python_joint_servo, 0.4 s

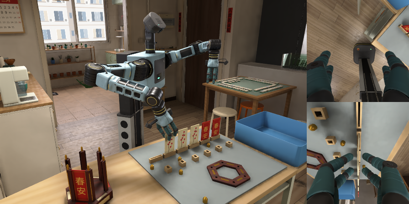R joints 77 118 -92 125 -75 60 36, 313 -416 128, 23 30 -93, -81 59 -1, 18, tips 18 -17 131, 19 17 131, -19 17 131, -19 -17 131. L joints 109 41 -90 106 -73 98 -23, 430 129 291, 0 0 -100, 0 -100 0, 112, tips 19 66 131, 19 -66 131, -19 -66 131, -19 66 131. Torso joints 753. Base. Camera 606 -1351 620, -35 88 -32, 93 37 -1
right.servo_j([1.340, 2.065, -1.614, 2.189, -1.312, 1.052, 0.636])
right.gripper.move(0.018)
right.move_thumb(0.018, -0.017, 0.131)
right.move_index(0.019, 0.017, 0.131)
right.move_middle(-0.019, 0.017, 0.131)
right.move_ring(-0.019, -0.017, 0.131)
left.servo_j([1.895, 0.718, -1.570, 1.858, -1.274, 1.705, -0.409])
left.gripper.move(0.112)
left.move_thumb(0.019, 0.066, 0.131)
left.move_index(0.019, -0.066, 0.131)
left.move_middle(-0.019, -0.066, 0.131)
left.move_ring(-0.019, 0.066, 0.131)
torso.move(0.753)
base.move(0.000, 0.000, 0.000)

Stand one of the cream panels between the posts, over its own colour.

right.servo_j([1.339, 2.064, -1.616, 2.187, -1.313, 1.049, 0.635])
right.gripper.move(0.006)
right.move_thumb(0.018, -0.010, 0.131)
right.move_index(0.019, 0.010, 0.131)
right.move_middle(-0.019, 0.012, 0.131)
right.move_ring(-0.019, -0.011, 0.131)
